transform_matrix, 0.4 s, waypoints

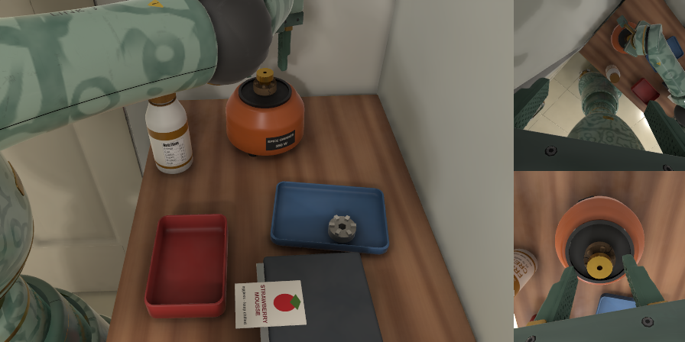R 566 10 952, -1 -1 -100, 97 -24 0, 53. L 484 134 1420, 7 0 -100, 0 -100 0, 110. Camera 205 -538 1339, 38 61 -69, 84 -54 -1
right matrix: 0.245 0.970 -0.006 0.566 0.970 -0.245 -0.006 0.010 -0.007 -0.004 -1.000 0.952; gripper: 0.053
left matrix: 0.998 -0.001 0.069 0.484 -0.001 -1.000 -0.001 0.134 0.069 0.001 -0.998 1.420; gripper: 0.110

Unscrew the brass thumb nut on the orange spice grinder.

right matrix: 0.594 0.805 -0.004 0.566 0.805 -0.594 -0.005 0.011 -0.006 0.000 -1.000 0.942
